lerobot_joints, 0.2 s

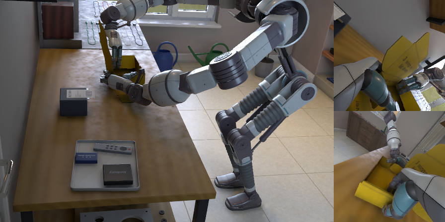R joints 110 49 -88 87 120 -59 -64, 764 -171 804, 0 9 -100, 1 100 9, 44, tips 22 26 153, 30 90 155, 6 91 155. L joints 110 44 -113 90 46 28 118, 766 7 820, -23 -97 -10, -97 23 7, 119, tips 24 13 152, 30 -130 154, 5 -130 154. Torso joints 354. Base. Camera 1028 1817 1633, -24 -85 -48, -97 22 9
{"right_j1.pos": 109.5, "right_j2.pos": 48.8, "right_j3.pos": -87.8, "right_j4.pos": 86.5, "right_j5.pos": 119.7, "right_j6.pos": -58.7, "right_j7.pos": -64.5, "right_grip.pos": 37, "right_thumb_x.pos": 21.5, "right_thumb_y.pos": 26.3, "right_thumb_z.pos": 153.4, "right_index_x.pos": 29.8, "right_index_y.pos": 89.7, "right_index_z.pos": 154.6, "right_middle_x.pos": 5.8, "right_middle_y.pos": 90.8, "right_middle_z.pos": 154.7, "left_j1.pos": 110.0, "left_j2.pos": 43.9, "left_j3.pos": -112.8, "left_j4.pos": 90.3, "left_j5.pos": 45.8, "left_j6.pos": 27.8, "left_j7.pos": 118.3, "left_grip.pos": 100, "left_thumb_x.pos": 23.6, "left_thumb_y.pos": 13.4, "left_thumb_z.pos": 151.9, "left_index_x.pos": 29.8, "left_index_y.pos": -129.7, "left_index_z.pos": 153.5, "left_middle_x.pos": 5.5, "left_middle_y.pos": -129.8, "left_middle_z.pos": 154.3, "t1.pos": 354.5, "forward.pos": 0.0, "left.pos": 0.0, "turn_left.pos": 0.0}

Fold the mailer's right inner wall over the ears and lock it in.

{"right_j1.pos": 109.5, "right_j2.pos": 48.7, "right_j3.pos": -87.8, "right_j4.pos": 86.4, "right_j5.pos": 119.7, "right_j6.pos": -58.7, "right_j7.pos": -64.5, "right_grip.pos": 35, "right_thumb_x.pos": 21.6, "right_thumb_y.pos": 27.5, "right_thumb_z.pos": 153.1, "right_index_x.pos": 29.8, "right_index_y.pos": 89.1, "right_index_z.pos": 154.4, "right_middle_x.pos": 5.8, "right_middle_y.pos": 89.6, "right_middle_z.pos": 154.0, "left_j1.pos": 113.0, "left_j2.pos": 40.9, "left_j3.pos": -117.6, "left_j4.pos": 86.3, "left_j5.pos": 41.1, "left_j6.pos": 34.3, "left_j7.pos": 123.7, "left_grip.pos": 100, "left_thumb_x.pos": 15.2, "left_thumb_y.pos": 14.1, "left_thumb_z.pos": 150.9, "left_index_x.pos": 29.8, "left_index_y.pos": -129.4, "left_index_z.pos": 153.6, "left_middle_x.pos": 5.5, "left_middle_y.pos": -130.0, "left_middle_z.pos": 154.3, "t1.pos": 354.3, "forward.pos": 0.0, "left.pos": 0.0, "turn_left.pos": 0.0}
